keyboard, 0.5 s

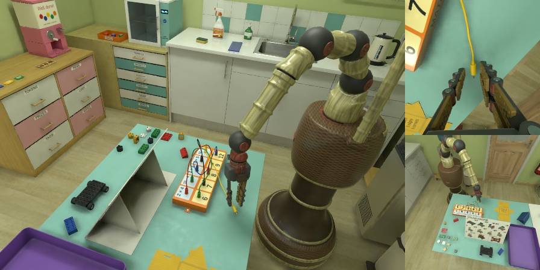R 184 835 669, 5 98 -17, 96 0 27, 30. Base. Camera 887, 4 60 80, 100 -6 0

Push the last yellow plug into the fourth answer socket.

> f27 w3 x6
